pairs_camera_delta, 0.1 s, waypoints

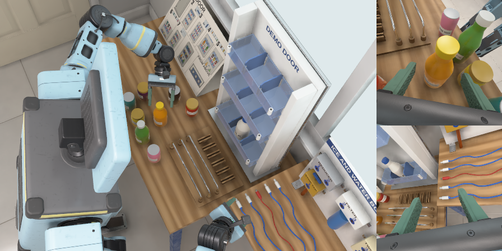R 167 279 1432, 46 -22 86, 60 79 -13, 65. L -115 -91 1820, -7 97 24, -100 -7 0, 80. Base. Camera 1712, 4 -43 -90

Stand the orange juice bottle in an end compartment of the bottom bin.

R: position x=+0 y=-1 z=+0 rotation rx=-0.4 ry=+0.3 rz=-0.1 | L: position x=-2 y=+31 z=+8 rotation rx=+0.0 ry=+0.5 rz=+1.1 | base forward=+0 left=+0 turn_left=+0.0
